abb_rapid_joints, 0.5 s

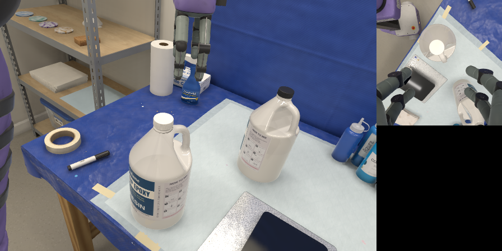R joints 42 10 -3 71 0 99 -40, 360 -296 439, 0 0 -100, 100 -10 0, 80, tips 18 -49 147, 18 48 147, -18 48 147, -18 -48 147. Torso joints 513. Camera -99 -203 634, 78 -19 -59, -16 -98 11
MoveAbsJ [42.0,10.2,-3.3,70.5,0.5,99.5,-39.6], vmax, fine, tool0;
g_MoveTo 80.1;
Set_thumb [18.4,-48.6,146.8];
Set_index [18.4,47.6,146.8];
Set_middle [-18.4,47.6,146.8];
Set_ring [-18.4,-47.6,146.8];
Set_torso [513.1];

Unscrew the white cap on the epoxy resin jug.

MoveAbsJ [35.5,5.3,-7.5,83.9,0.8,90.7,24.0], vmax, fine, tool0;
g_MoveTo 66.3;
Set_thumb [18.4,-44.9,147.2];
Set_index [18.4,45.2,146.8];
Set_middle [-18.4,45.2,146.8];
Set_ring [-18.4,-45.2,146.8];
